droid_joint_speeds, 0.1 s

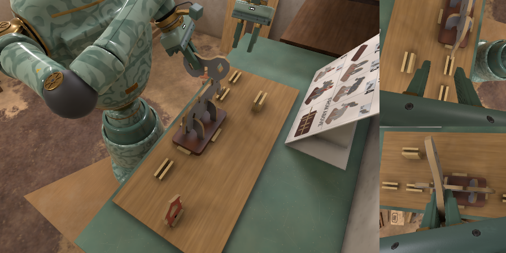R joints 103 5 -74 110 -151 121 34, 427 79 272, 44 21 -87, 44 -90 0, 9. L joints 121 70 -103 111 -86 85 -68, 460 262 240, 9 -49 -87, -99 -17 -1, 40. Torso joints 290. Camera 771 -308 681, -42 41 -81, 75 66 -5

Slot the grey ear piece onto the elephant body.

[0.40, -0.41, -0.35, -0.34, 0.23, -0.07, 0.88, 1.00, 0.07, 0.00, 0.03, 0.01, 0.00, 0.07, 0.01, 0.64, -0.023]
